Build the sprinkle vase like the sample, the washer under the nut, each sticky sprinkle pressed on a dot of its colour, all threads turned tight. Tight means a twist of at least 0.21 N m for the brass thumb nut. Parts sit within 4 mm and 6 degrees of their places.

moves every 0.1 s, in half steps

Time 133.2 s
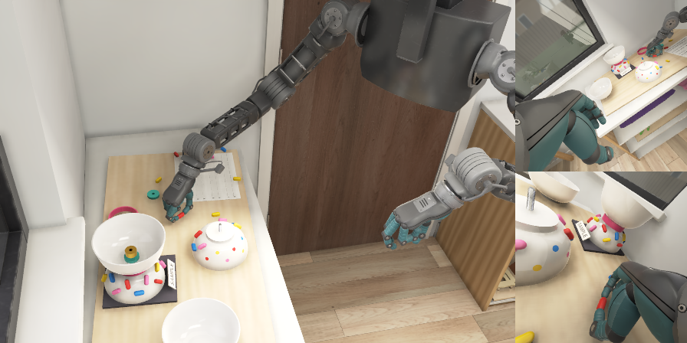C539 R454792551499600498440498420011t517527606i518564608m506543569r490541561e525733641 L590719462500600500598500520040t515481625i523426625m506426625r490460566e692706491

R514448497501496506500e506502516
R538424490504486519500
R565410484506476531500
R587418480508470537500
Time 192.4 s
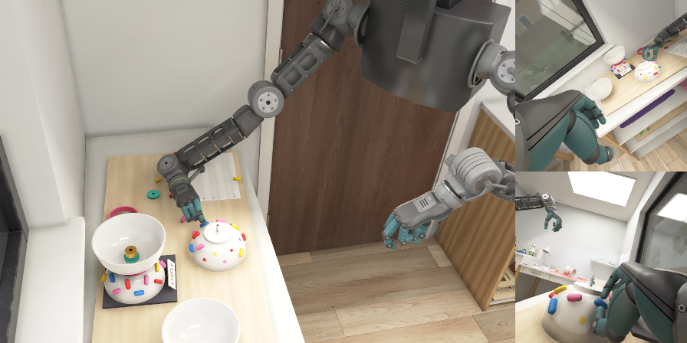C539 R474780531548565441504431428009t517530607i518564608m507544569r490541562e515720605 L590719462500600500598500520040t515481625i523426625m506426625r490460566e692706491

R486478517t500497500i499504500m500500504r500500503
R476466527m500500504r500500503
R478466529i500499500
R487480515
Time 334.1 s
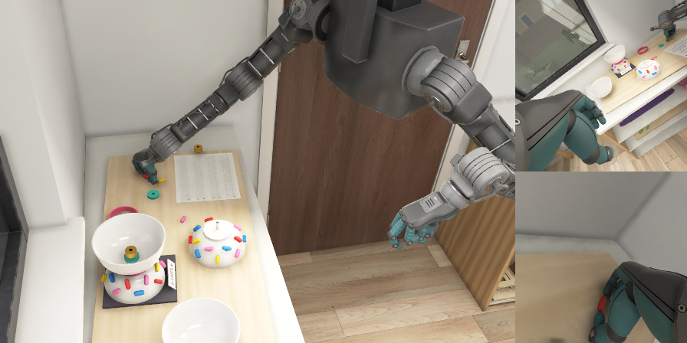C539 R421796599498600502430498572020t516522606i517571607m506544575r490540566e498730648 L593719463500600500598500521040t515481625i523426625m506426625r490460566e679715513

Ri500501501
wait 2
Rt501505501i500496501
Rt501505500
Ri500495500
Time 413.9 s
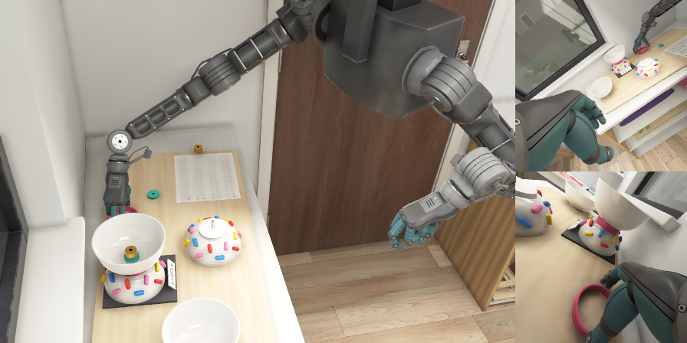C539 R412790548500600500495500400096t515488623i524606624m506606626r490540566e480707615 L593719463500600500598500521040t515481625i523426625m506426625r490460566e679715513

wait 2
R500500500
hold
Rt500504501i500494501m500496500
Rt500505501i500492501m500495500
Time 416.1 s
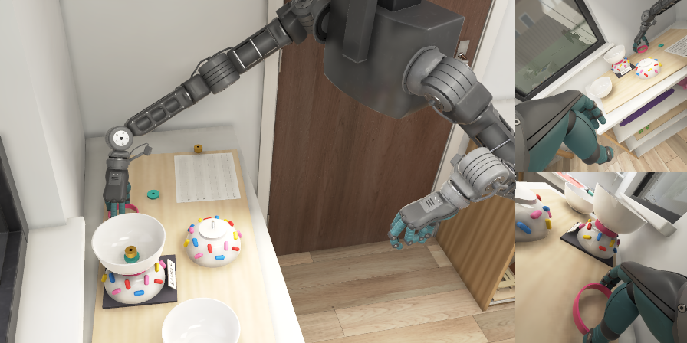C539 R413786548500600500495500400082t515499624i524596625m506596625r490540559e479708622 L593719463500600500598500521040t515481625i523426625m506426625r490460566e679715513

R555420484498474499500
R580418475500464500500r500501498
R596426469500458500500
R605438463500456500500
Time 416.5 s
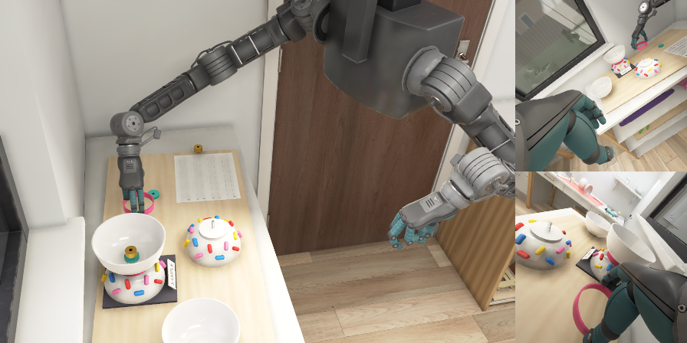C539 R426771543499600500515500401082t515499624i524596625m506596625r490542557e477709634 L593719463500600500598500521040t515481625i523426625m506426625r490460566e679715513

R609446461498456499500r500501499
R612452461498454499500
R615458460500452500500e500496483
R616466458500452500500e500496471
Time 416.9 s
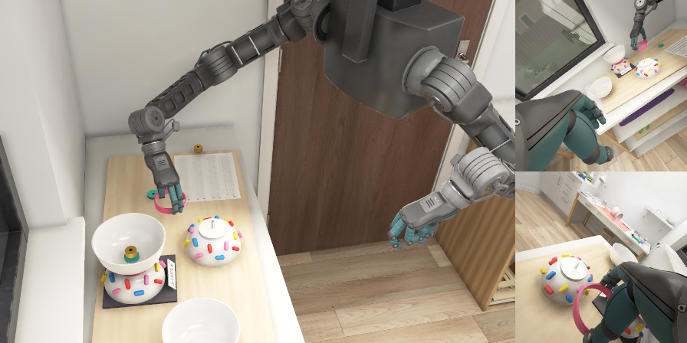C539 R450760535499600499547500412082t515499624i524596625m506596625r490543555e478709633 L593719463500600500598500521040t515481625i523426625m506426625r490460566e679715513

R614476457499452497500
R613496459499450497500
R604514462500450500500
R570526476500464500500
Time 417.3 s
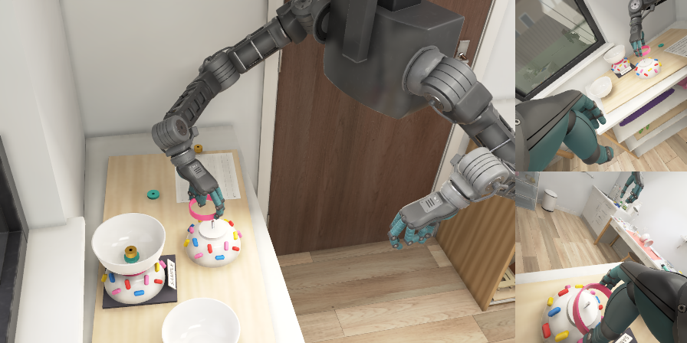C539 R474757526500600499576500435082t515499624i524596625m506596625r490543555e480710623 L593719463500600500598500521040t515481625i523426625m506426625r490460566e679715513

R532530488500482500500
R507522497
R500508500
hold
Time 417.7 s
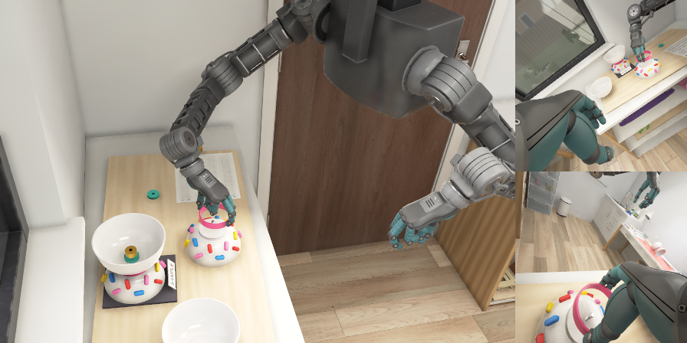C539 R481762524499600500584500445082t515499624i524596625m506596625r490543555e482712620 L593719463500600500598500521040t515481625i523426625m506426625r490460566e679715513

hold
R494518501501500498500
R492536502
R494540501501500498500
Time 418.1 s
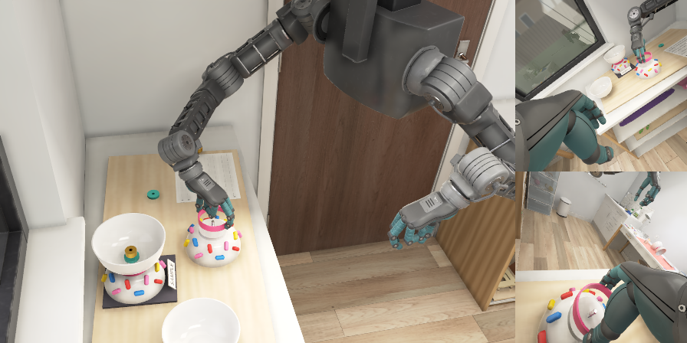C539 R480766524500600500584500445082t515499624i524596625m506596625r490543555e483712619 L593719463500600500598500521040t515481625i523426625m506426625r490460566e679715513

R497536501
R497530501
R500522500
R501514498
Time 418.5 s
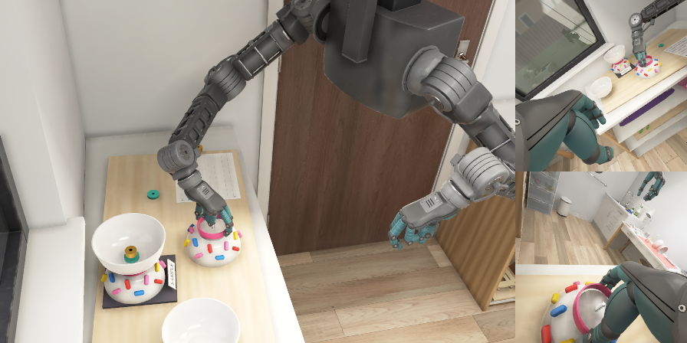C539 R480772524501600500584500445082t515499624i524596625m506596625r490543555e484714618 L593719463500600500598500521040t515481625i523426625m506426625r490460566e679715513

R500512500
R500508500
R500504500
R500502500
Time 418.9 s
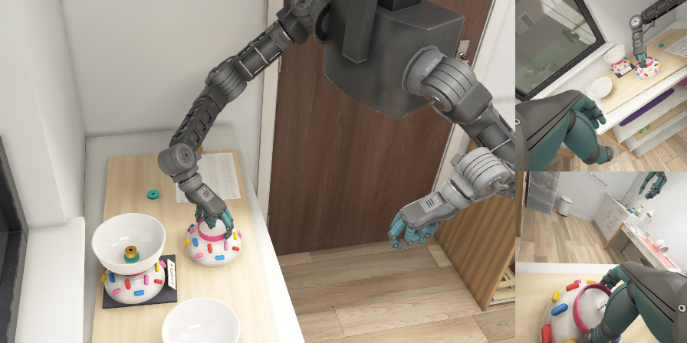C539 R480774524500600500584500445082t515499624i524596625m506596625r490543555e485715618 L593719463500600500598500521040t515481625i523426625m506426625r490460566e679715513

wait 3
R500498500t500507501i499496501m500497500
Rt500501500i500499500m500499500
R500496500t500498500i500502500m500502500
R500492500t500496500i500504500m500504500
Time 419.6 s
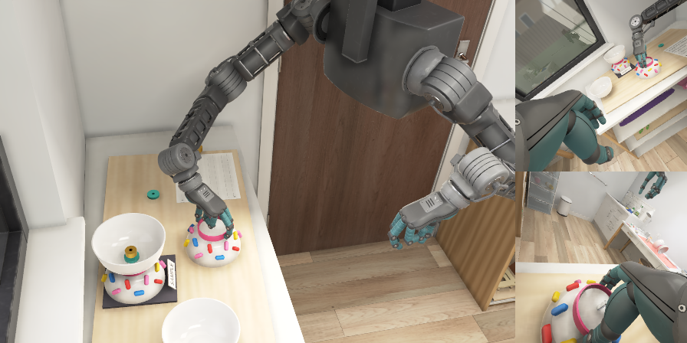C539 R480774524500600500584500445085t515497624i524597625m506597625r490543555e485715618 L593719463500600500598500521040t515481625i523426625m506426625r490460566e679715513

R498478499t500490499i500509499m500510500r500499503
R497464501i500508499r500498506
R499448502t500495499m500505500r500497506
R500444500r500499506e483480508
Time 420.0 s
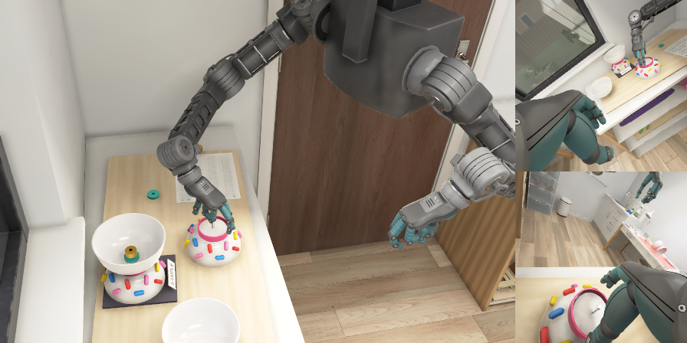C539 R480768524500600500584500445096t515488623i524606624m506606625r490541560e483713619 L593719463500600500598500521040t515481625i523426625m506426625r490460566e679715513

R500464500r500500505
R500488500
hold
hold
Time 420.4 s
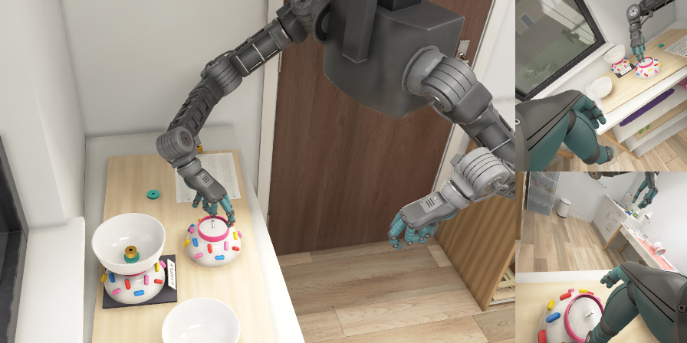C539 R480762524500600500584500445096t515488623i524606624m506607626r490541566e481711620 L593719463500600500598500521040t515481625i523426625m506426625r490460566e679715513

hold
hold
R500480500t500511501i500488501m500488500
R500458500
R504434501t500513501i500488500m500489500
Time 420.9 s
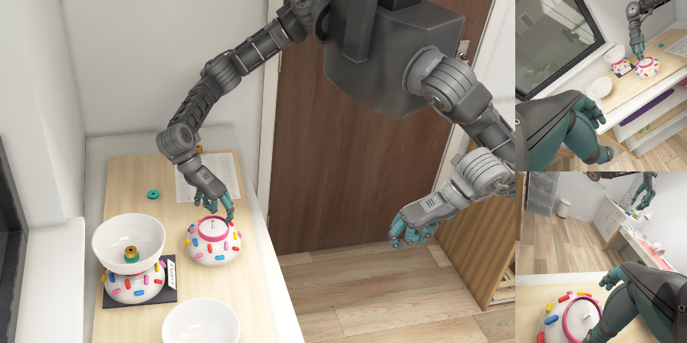C539 R480759524501600500584500445089t515494624i524598626m506600626r490541566e481710620 L593719463500600500598500521040t515481625i523426625m506426625r490460566e679715513

R511418502t500512500i500490500m500489500
R518412505t500512500i500488500m500488500
R524418507t500511500i500488500m500488500
R523438506t500511500i500489500m500488500
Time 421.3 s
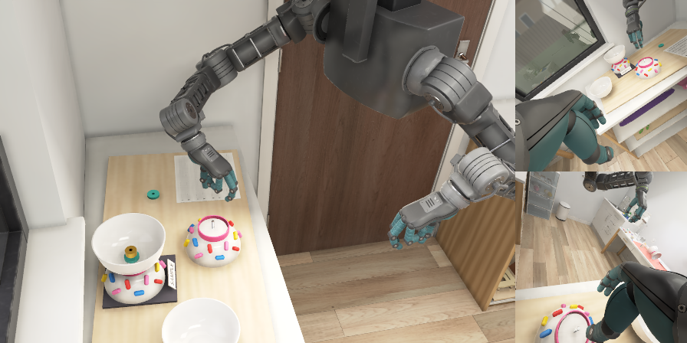C539 R483741525500600500584500445060t515509624i524583626m506585626r490541566e477706621 L593719463500600500598500521040t515481625i523426625m506426625r490460566e679715513

R517462504t500510500i500488500m500488500
R509484501t500509500i500494500m500493500
Rt500504500i500495500m500494500
Rt500503500
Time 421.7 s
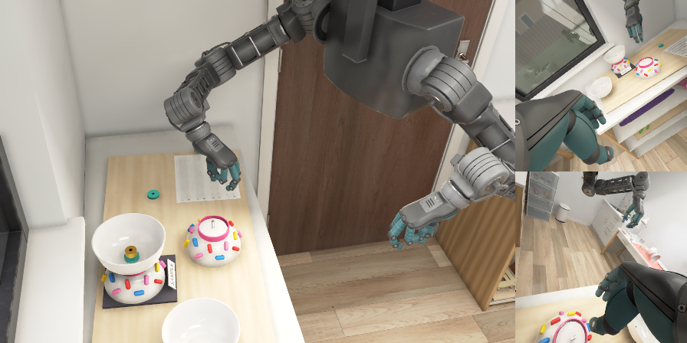C539 R486734525501600500584499445035t515521625i524571626m506572626r490541566e477704621 L593719463500600500598500521040t515481625i523426625m506426625r490460566e679715513

Rt501500500m500499500
Rt501506499i499496499m500497499r500500499 B501500501
Rt500502500i499500500m500499500r500500501 B507497507
Ri500501500r500500501 B518492520
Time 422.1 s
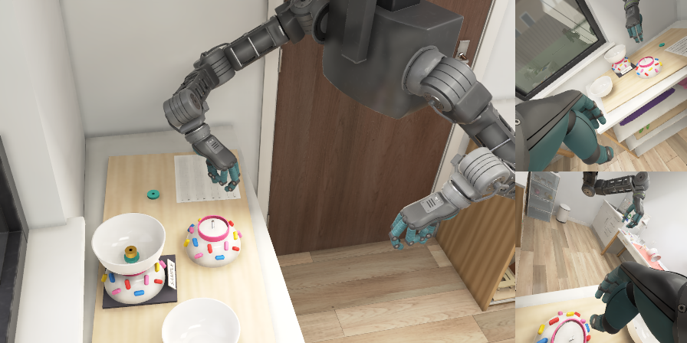C539 R486735523501600500584499446029t515525624i523568625m506569625r490541566e476704620 L594719462500600500597500523040t515481625i523426625m506426625r490460566e678715513

Rm500501500 B530486534
R494496498 B541480545
B548475553
B552471559
